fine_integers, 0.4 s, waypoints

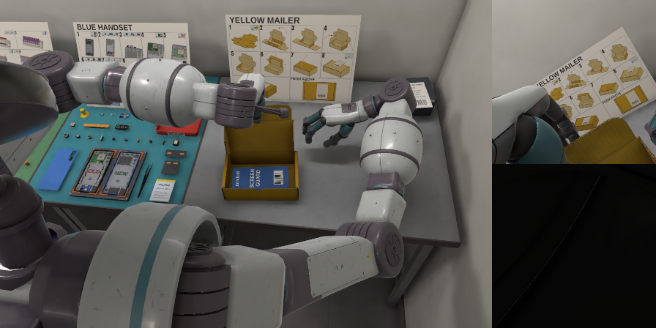R 695 -373 75, -3 44 -90, -6 90 44, 39, tips 21 28 153, 30 88 155, 6 88 154. L 644 -203 241, 25 2 -97, -96 -9 -25, 26, tips 22 -35 154, 30 -82 155, 6 -81 155. Base. Camera -84 -364 986, 58 17 -79, 16 -98 -10
69463,-37253,7456,961,-30406,-7092,3944,2147,2805,15321,2981,8782,15472,568,8797,15437,64376,-20306,24117,-21696,19854,-2573,2595,2177,-3509,15366,2966,-8164,15510,573,-8123,15471,0,0,0

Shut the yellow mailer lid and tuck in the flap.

69452,-37235,7424,960,-30399,-7096,3960,2157,2877,15317,2978,8788,15469,572,8787,15432,64567,-20291,23473,-21699,19852,-2609,2102,2180,-3829,15367,2965,-7735,15505,576,-7848,15468,-5,-4,0
